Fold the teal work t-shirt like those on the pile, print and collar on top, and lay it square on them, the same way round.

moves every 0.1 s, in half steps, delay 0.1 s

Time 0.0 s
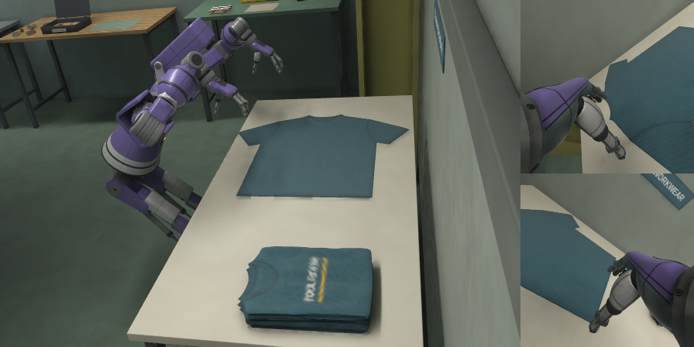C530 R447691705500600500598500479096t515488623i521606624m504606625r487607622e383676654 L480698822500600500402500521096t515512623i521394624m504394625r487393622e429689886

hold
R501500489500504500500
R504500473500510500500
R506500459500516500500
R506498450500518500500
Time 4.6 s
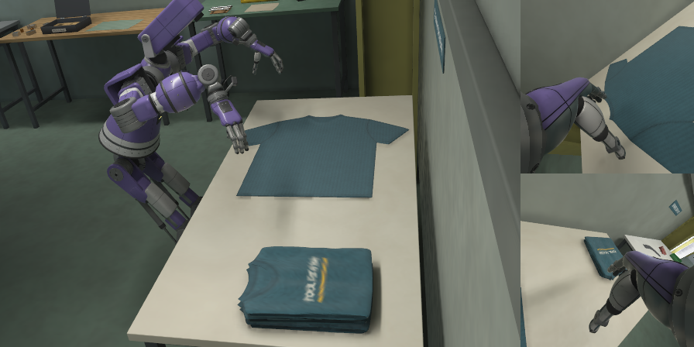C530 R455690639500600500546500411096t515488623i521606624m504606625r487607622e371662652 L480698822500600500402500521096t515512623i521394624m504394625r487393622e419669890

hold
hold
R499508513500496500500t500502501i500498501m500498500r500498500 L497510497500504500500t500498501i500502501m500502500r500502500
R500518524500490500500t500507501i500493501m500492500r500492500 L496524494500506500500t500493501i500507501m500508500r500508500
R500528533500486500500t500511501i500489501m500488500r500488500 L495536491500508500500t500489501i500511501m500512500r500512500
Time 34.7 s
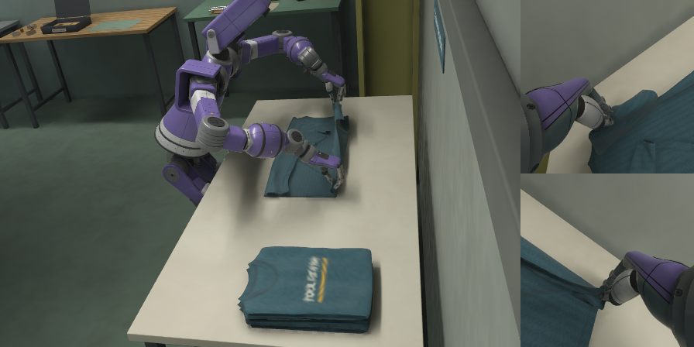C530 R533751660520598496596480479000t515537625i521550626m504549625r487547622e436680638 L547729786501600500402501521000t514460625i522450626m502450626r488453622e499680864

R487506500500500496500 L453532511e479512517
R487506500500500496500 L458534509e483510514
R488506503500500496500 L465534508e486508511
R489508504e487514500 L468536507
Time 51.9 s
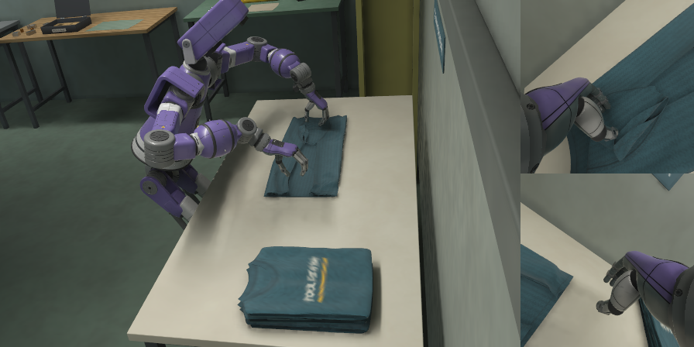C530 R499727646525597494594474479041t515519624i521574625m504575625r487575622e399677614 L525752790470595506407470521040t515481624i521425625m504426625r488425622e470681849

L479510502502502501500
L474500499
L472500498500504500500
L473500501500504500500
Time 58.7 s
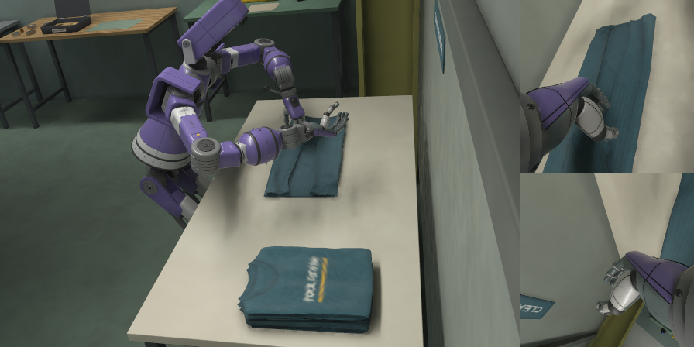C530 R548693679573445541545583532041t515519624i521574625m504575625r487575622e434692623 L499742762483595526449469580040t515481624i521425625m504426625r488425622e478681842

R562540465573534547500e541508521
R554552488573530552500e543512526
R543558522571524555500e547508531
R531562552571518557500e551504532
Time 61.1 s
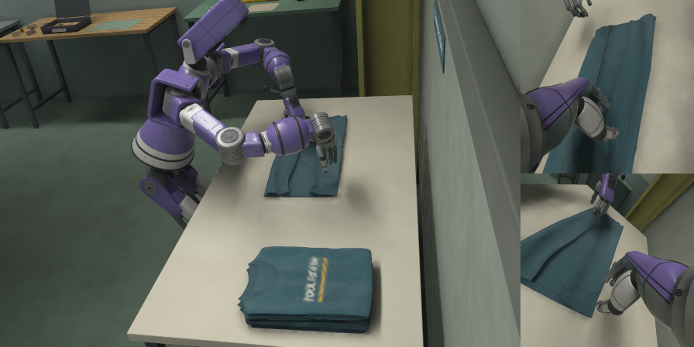C530 R526735667501600499521501598041t515519624i521574625m504575625r487575622e452691634 L499742762483595526449469580040t515481624i521425625m504426625r488425622e478681842

hold
hold
R500502500t500497500i500503500m500503500r500503500 L495500482498504499500t500502500i500498500m500497500r500498500
R500506500t500492500i500508500m500508500r500508500 L492498465496508498500t500508500i500492500m500492500r500492500e520496481
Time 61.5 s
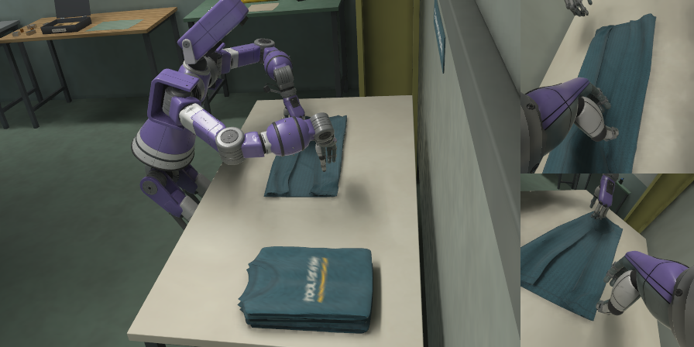C530 R526734667500600500522500598042t515518624i521575625m504575625r487576622e452691634 L499742761484595526450469581041t515482624i521425625m504425625r488425622e479681841

R499510502 L487498452494512499500i500493500e525498474
R499512502 L487498448494514499500t500505500e527504471
R501514503 L485500442494516499500
R501514503 L486498436492518498500
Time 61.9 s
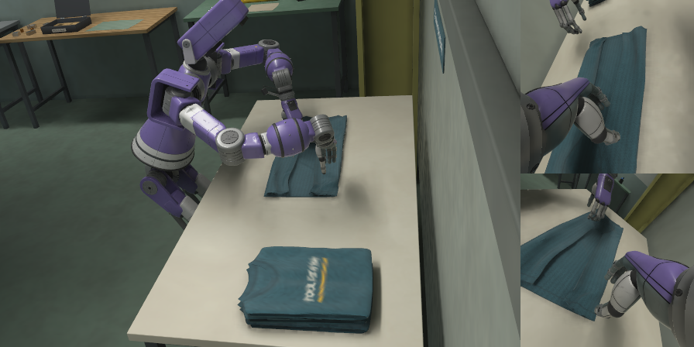C530 R526737667500600500522500598056t515511624i521582625m504582625r487583622e451692634 L496741750487596523458473587055t515489624i521418625m504418625r487417622e485682834

R501514503 L484498431492518498500
R501514503 L483500428492520498500
R500516504 L478500424492520498500
R500516504 L479500422490520498500
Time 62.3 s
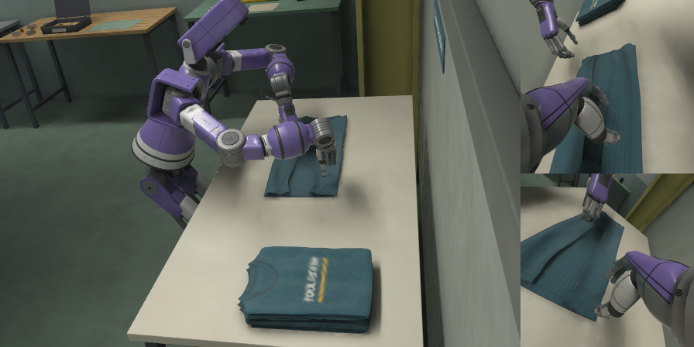C530 R526740668500600500522500598056t515511624i521582625m504583625r487583622e451693635 L493741735491598520470479593056t515489624i521418625m504418625r487417622e492685823

R498516504 L480502420490522498500
R499516502 L480502420490522498500e524510434
R501516503 L478504419490522498500e522508433
R501516503 L478504419490522498500
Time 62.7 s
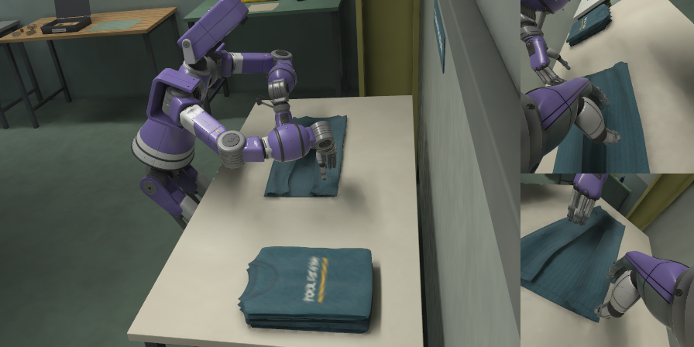C530 R526743668500600500522500598056t515511624i521582625m504583625r487583622e452695635 L489742718495599514485485598056t515489624i521418625m504418625r487417622e497688809

R501518503 L479506422491522500500
R499516502 L479506422491522500500
R498516504 L479510426490520498500
R498516504 L480512429490520498500
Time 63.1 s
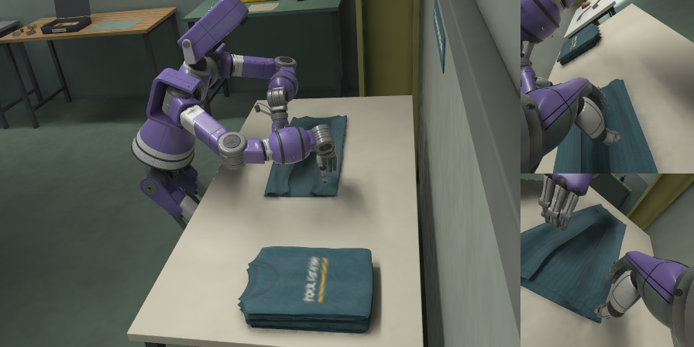C530 R526747669500600500522500598056t515511624i521582625m504583625r487583622e451696636 L484743701497600509501491600056t515489624i521418625m504418625r487417622e499692795

R501514503 L481514432490518498500
R501514503 L481516436492518498500e497510446
R501512503 L482518443492516498500
R501512503 L483520450492514498500
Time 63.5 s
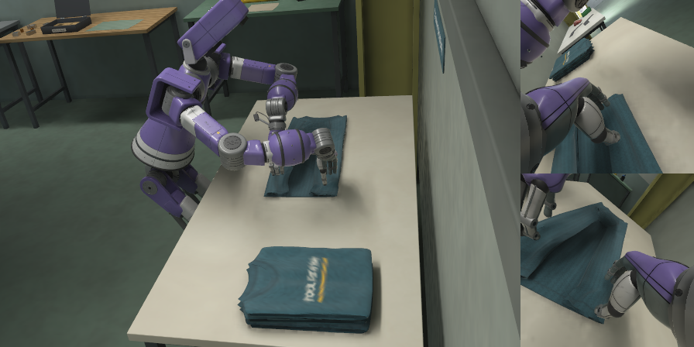C530 R526749670500600500522500598056t515511624i521582625m504583625r487583622e452697637 L480747687499600503514497599056t515489624i521418625m504418625r487417622e498694783

R499510502 L485526460494512499500
R499508502 L488524468496512498500
L492516483
L498506495498502499500
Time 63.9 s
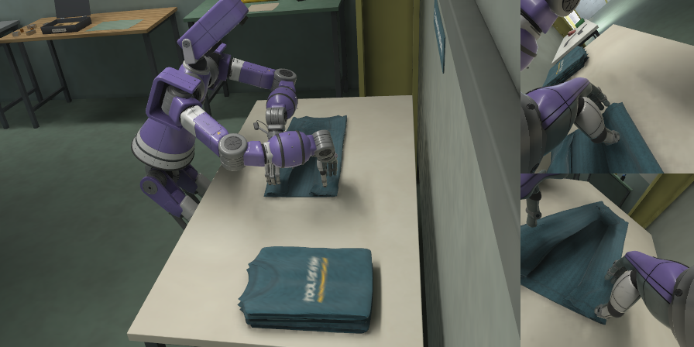C530 R526751670500600500522500598056t515511624i521582625m504583625r487583622e452698637 L478751681500600501521499598056t515489624i521418625m504418625r487417622e496697777

hold
hold
R502506501 L499506502
R502512501 L499512502
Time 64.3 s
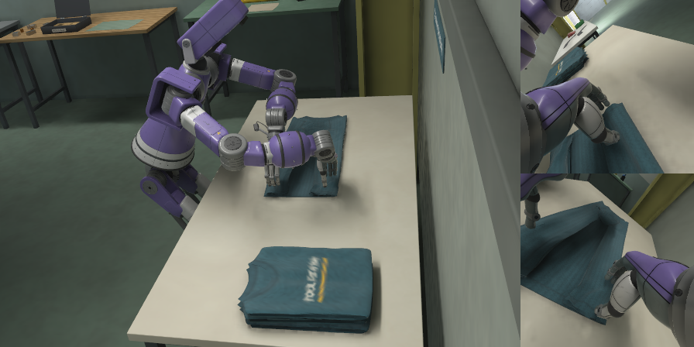C530 R526752670501600500522500598056t515511624i521582625m504583625r487583622e452698637 L478752681500600500521500598056t515489624i521418625m504418625r487417622e496698777

R501518503 L499516502
R501520503 L501518503
R501520503 L499520502
R501522503 L499522502
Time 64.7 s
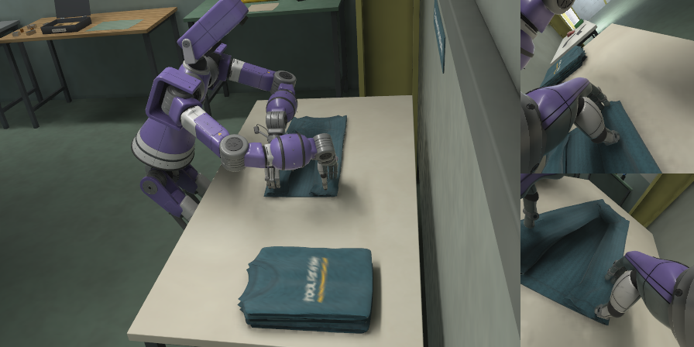C530 R526755671500600500522500598056t515511624i521582625m504583625r487583622e452700638 L478755681500600500521500598056t515489624i521418625m504418625r487417622e496700777

R501522503 L499522502
R501520503 L501522503
R504518502 L501518503
R502514501 L499514502
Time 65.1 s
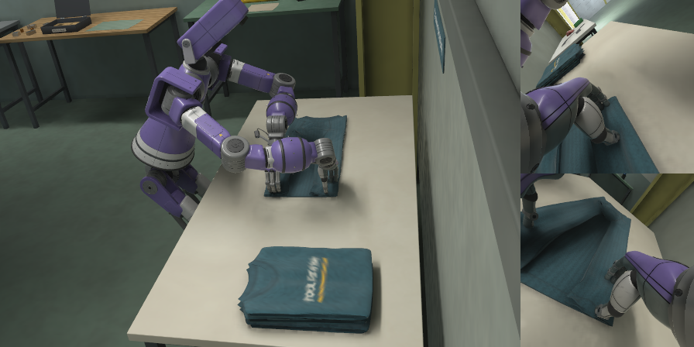C530 R527760671500600500522500598056t515511624i521582625m504582625r487583622e453702640 L478760682500600500521500598056t515489624i521418625m504418625r487417622e495702778

R500510500 L499508502
hold
R500506500
hold
Rt499501501i500501501
Rt499505501i500497501m500497501r500497500 Lt500496500i500503500m500502500r500503500
R500506504t500506500i500495500m500495500r500495500 L501504503t500494500i500505500m500505500r500505500
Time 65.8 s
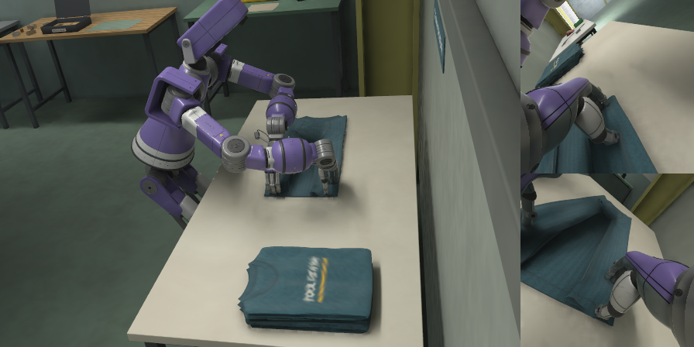C530 R527760671501600500522500598056t515511624i521582626m504582625r487583622e453702640 L477760682500600500521500598055t515488624i521418625m504418625r487417622e494703778

R501506507t500505500m500495500r500495500 L502506505i500505500r500505500
R500508509t500505500i500495500m500495500r500495500 L503506508t500495500i500505500m500505500r500505500
R501506507i500495500m500495500r500495500 L503506508i500505500m500505500r500505500
R501506507t500505500i500495500m500495500r500495500 L503506508t500496500m500505500r500505500
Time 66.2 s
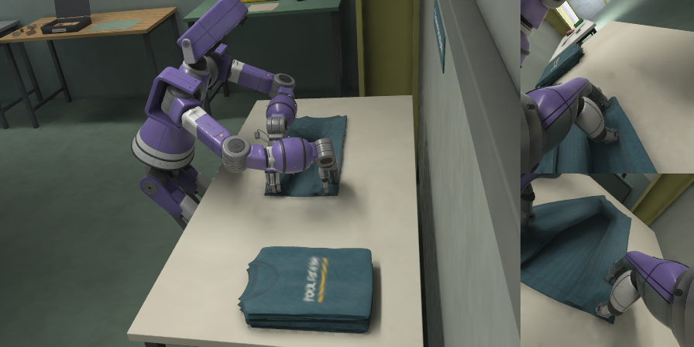C530 R527760672501600500522500598047t515514625i521576626m504576625r487576622e453702641 L478760683500600500521500598044t515483624i521424625m504423625r488424622e495703779

R503508508i500494500m500495500r500495500e506496501 L503506508t500496500i500504500m500504500r500505500
R502508510t500505500i500494500m500495500r500495500e506496501 L503506508t500496500i500504500m500504500r500505500
R501506507t500506500i500494500m500495500r500495500e503502503 L503506508t500496500i500504500m500504500r500505500
R500506509i500494500m500495500r500495500e501504503 L503506508t500496500i500504500m500504500r500505500
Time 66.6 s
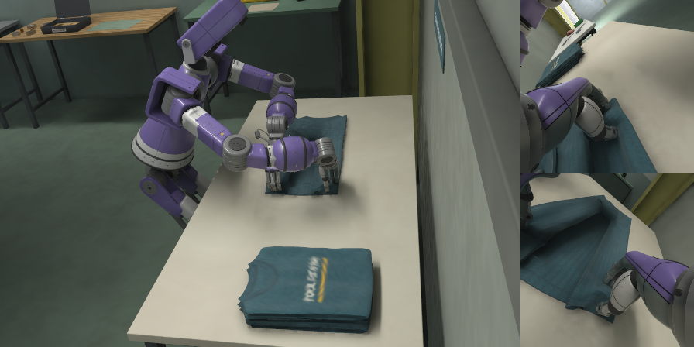C530 R527760674501600499522500598039t515516625i521569626m504570625r487569622e454701641 L478760684500600500521500598035t515479624i521428625m504428625r488430622e495703780

R500508509t500507500i500494500m500495500r500495500 L503506508t500496500i500504500m500504500r500505500
R501508507t501507500i500494500m500495500r500495500 L503506508t500496500i500504500m500504500r500505500
R501508507t501508499i500494499m500495500r500495500 L503506508t500496500i500504500m500504500r500505500
R501508507t501508499i500493499m500495500r500495500 L503506508t500496500i500504500m500504500r500505500
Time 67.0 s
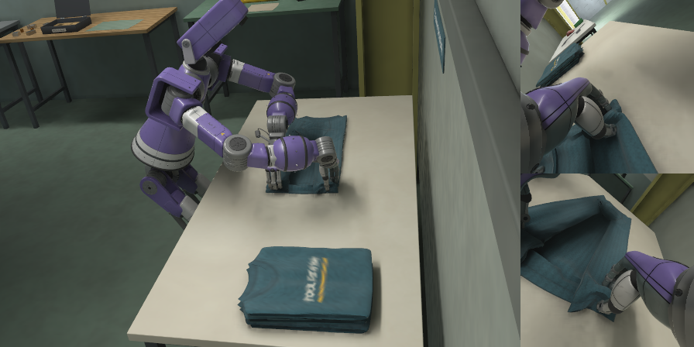C530 R528760675501600500522500598028t514520625i521562626m504563625r487563622e454701641 L478760685500600500521500598026t515474624i521433625m504433625r488437622e495703782

R500508509t500508500i500494500m500495500r500495500 L502506510t500496500i500504500m500504500r500505500
R500508509m500495500r500495500 L502506510t500496500i500505500m500504500r500505500
R500508509t500507500i500494500m500495500r500495500 L503506508t500496500i500505500m500504500r500506500e502494505
R501508507t501503499i500494500m500495500r500495500 L503506508t500496500i500505500m500505500r500506500
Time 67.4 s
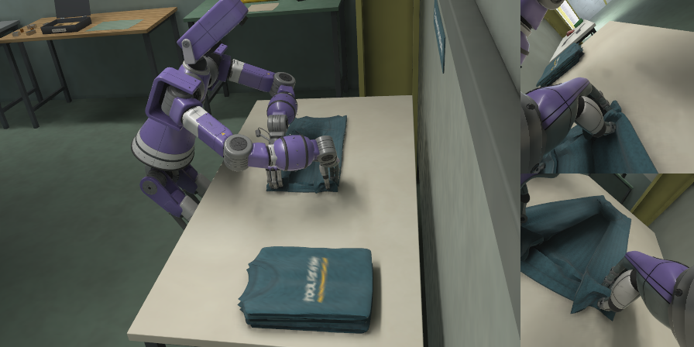C530 R528760677501600500522500598018t514524625i521556626m504557626r487557622e455701642 L478760687500600499521501598017t515470624i521437625m504437625r487443622e495702783

R501508507i500493499m500494500r500495500 L503506508t500495500i500506500m500505500r500506500
R499508506i500494498m500494499r500494500 Lt500495500i500506500m500505500r500506499
Rm500494499r500494500 Lt500494500i500507500m500505500r500506499
Rt501511498i499497499m500498499 Lt500493499i500508499m500506499
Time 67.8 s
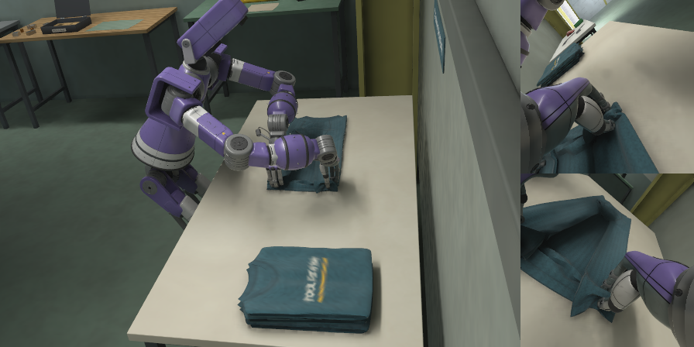C530 R528760678501600500522500598012t514523625i521548625m504550625r487549622e455701642 L479760687500600499521501598009t515467625i521442627m504442626r487450622e495702784

Rt502526493i499490496m501495497 Lt500497499m500506499
Rt504538486i498482491m501492495 Li500503499m500507499
Rt505539483i497479489m501490494 Lm500507499
Rt505539482m501489494 Lt501489497i500507497m501503498
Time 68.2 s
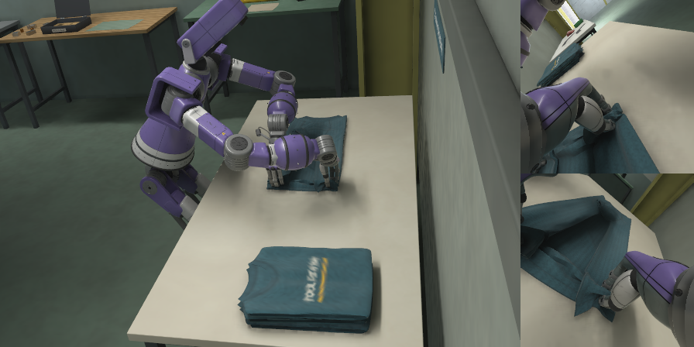C530 R528760678501600500522500598005t515529624i521548625m504550625r487548622e455701642 L479760687500600499521501598008t514468625i521445626m503446626r487452622e495702784

Ri497478488 Lt503474491i499516494m501506496
Rt505539482m501488494 Lt505462483i498522490m501510494
Lt505459480i498524489m501512494
Rm500487494
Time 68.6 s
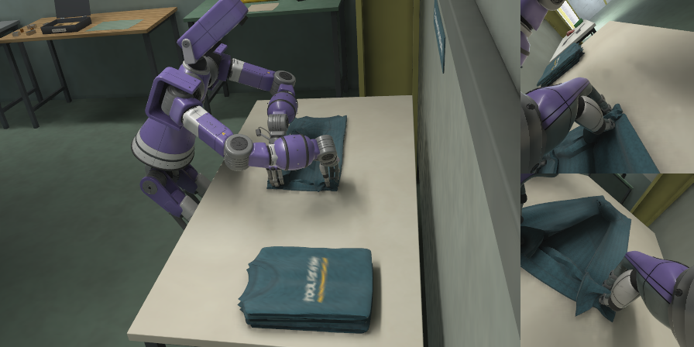C530 R528760678501600500522500598004t515530624i521548625m507549625r487548622e455701642 L479760687500600500521500598004t515466625i522447626m504446626r487452622e495702784

Rm498488494 Li497524488m501512494
Rt505540482 Lt506460479i498525488m501513494
Rm501487493
hold
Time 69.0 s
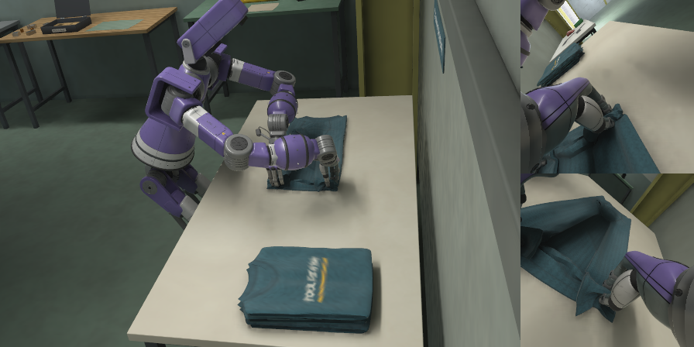C530 R528760678501600500522500598003t515530624i521548625m502548625r487548622e455702642 L479760687500600500521500598003t515464625i522447626m505446626r487451622e495702784

Rt505541481
R500506500 L498508504
R500496504 L500498509
R502484510 L502484514
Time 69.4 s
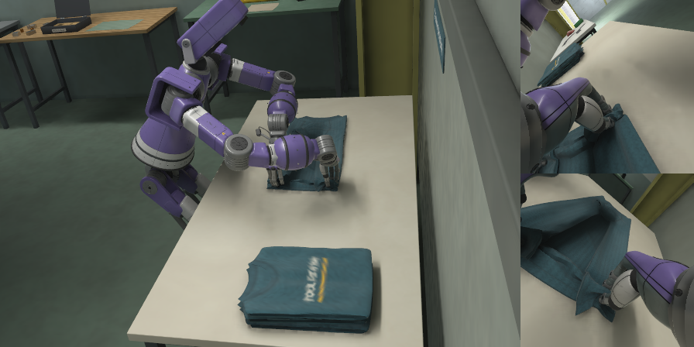C530 R528760678501600500522500598003t515530624i521548625m505549626r487548622e455701642 L479760688500600499521500598003t515464625i521447626m506446626r487451622e496701784

R503470517 L504470520
R505460522 L505460522
R505456527 L505458527t505461480
R507454532 L507456532
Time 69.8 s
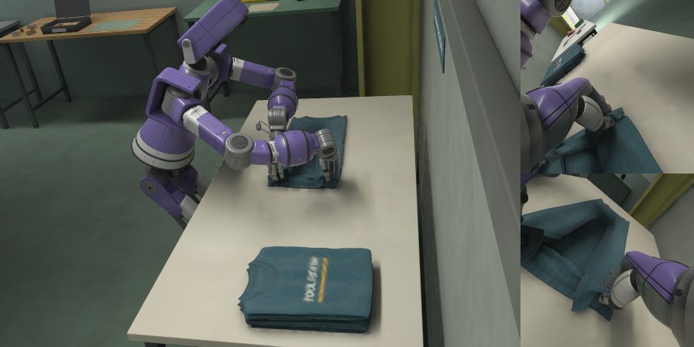C530 R529753682501600500522500598003t515531624i521549625m505549626r487548622e456699642 L480753692500600500521500598002t515464624i521446626m506446626r487451622e497698789

R508456535 L507454536
R507458536 L507458538
R508462535 L507460536
R508462535 L508464535
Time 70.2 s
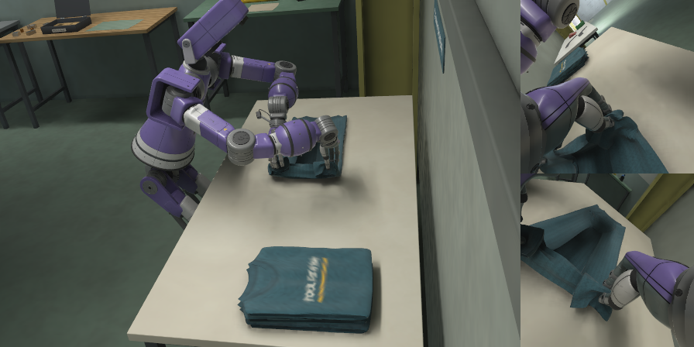C530 R530744689500600500522500598003t515531624i521549625m505549626r487548622e459696643 L481744699500600500521500598002t515463625i521446627m506446626r487451622e498693797

R507468532 L508470530e503474532
R506476525 L506476525
R502486514 L504484515
L501494507
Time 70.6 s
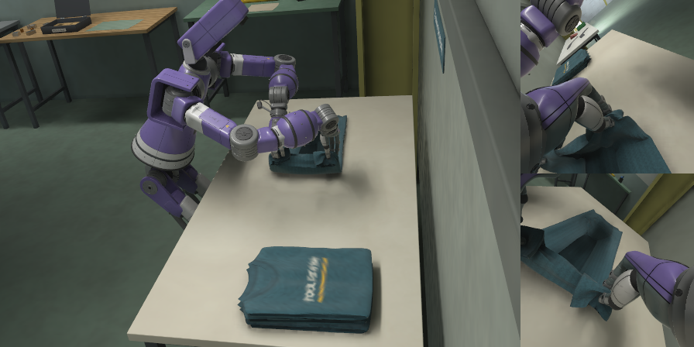C530 R532738695500600500522500598003t515531624i521549625m505549626r487548622e461694645 L483738705500600500521500598002t515463625i521446627m506446626r487451622e498688802

R500500500
hold
hold
hold
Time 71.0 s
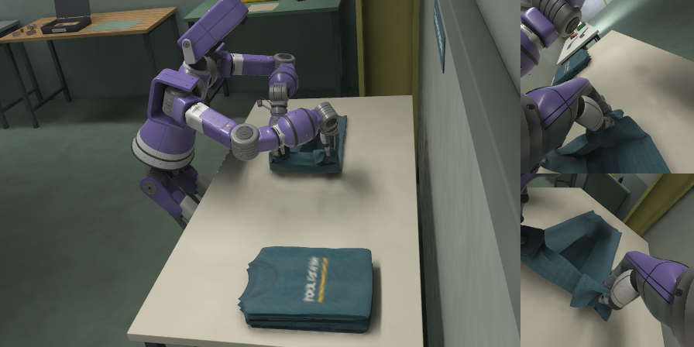C530 R532738695500600500522500598003t515531624i521549625m505549626r487548622e461694645 L483738706500600500521500598002t515463625i521446627m506446626r487451622e498688802

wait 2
R501488512 L502488510
R504476524 L505474522
R508464535e518478513 L506464534
R509458537 L510460540
R509454542 L510456544
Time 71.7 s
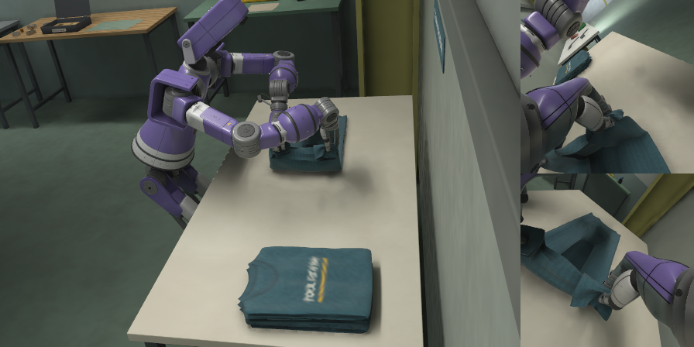C530 R533732700501600500522500598003t515531624i521549625m505549626r487548622e465691647 L484733711500600500521500598002t515463625i521446627m506446626r487451622e497685809

R511452547 L509450548
R511448552 L509448553
R512448556 L512448556
R512450556 L513450557
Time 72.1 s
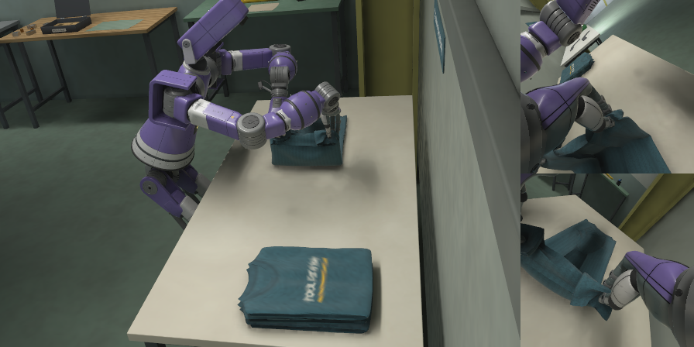C530 R535722710500600500522500598003t515531624i521549625m505549626r487548622e470686654 L486722721500600500521500598002t515463625i521446627m506446626r487451622e494679819

R513450557 L512450559
R514450560 L512450560e471470557
R513452563 L511454562
R512458560e523466546 L512458560
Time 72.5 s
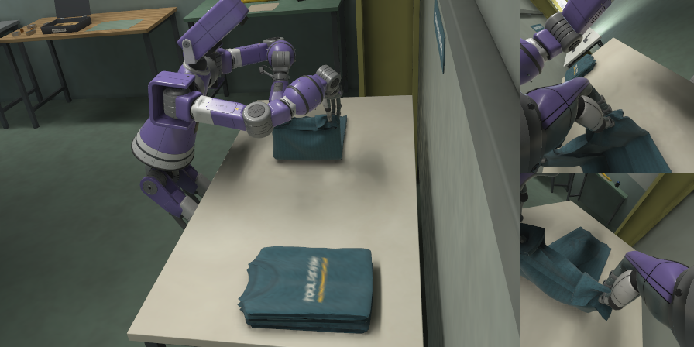C530 R538712722500600500522500598003t515531624i521549625m505549626r487548622e475680663 L488712733500600499521500598002t515463625i521446627m506446626r487451622e488674831

R514460560e521464549 L512462559
R512468554 L512468556
R511474552 L511474552
R510480544 L510480544
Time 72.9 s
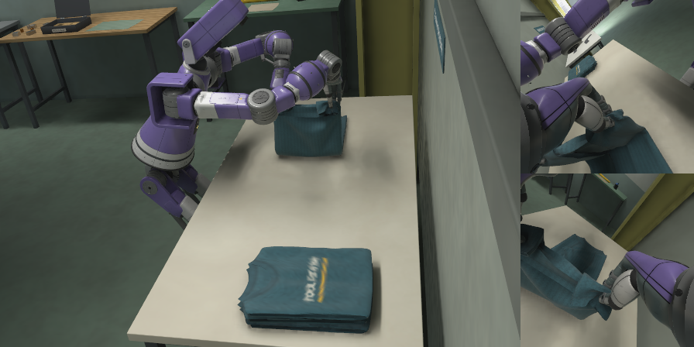C530 R540704735500600500522500598003t515531624i521549625m505549626r487548622e479674673 L491704746500600500521500598002t515463625i521446627m506446626r487451622e481671840

R510486540 L510486540
R505494522 L506494525
hold
hold
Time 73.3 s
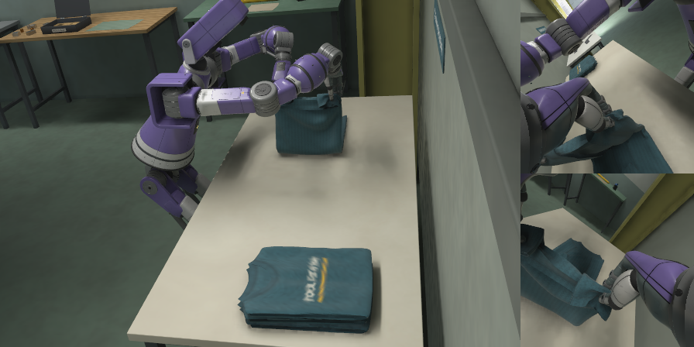C530 R542702741500600500522500598003t515531624i521549625m505549626r487548622e481672678 L492702752500600500521500598002t515463625i521446627m506446626r487451622e478671843

hold
hold
hold
R501500498 L499498497
R499500493 L499498493 B500501502
